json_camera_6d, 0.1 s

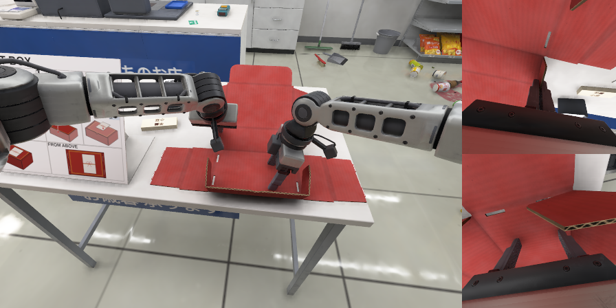R 110 50 588, -24 67 70, -10 70 -70, 75. L -36 -73 632, 5 21 98, -100 -7 6, 3. Base. Head 8 45. Camera 1268, 0 -71 -71
{"right": {"position": [0.110, 0.050, 0.588], "rotation": [0.965, 0.242, 0.100, -0.103, 0.703, -0.704], "gripper": 0.075}, "left": {"position": [-0.036, -0.073, 0.632], "rotation": [-0.086, 0.975, -0.205, -0.995, -0.074, 0.063], "gripper": 0.003}, "base": [0.000, 0.000, 0.000], "head": [0.139, 0.787]}

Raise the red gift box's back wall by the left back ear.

{"right": {"position": [0.110, 0.062, 0.600], "rotation": [0.964, 0.251, 0.093, -0.115, 0.701, -0.704], "gripper": 0.075}, "left": {"position": [-0.034, -0.057, 0.616], "rotation": [-0.089, 0.973, -0.211, -0.994, -0.075, 0.077], "gripper": 0.004}, "base": [0.000, 0.000, 0.000], "head": [0.137, 0.786]}
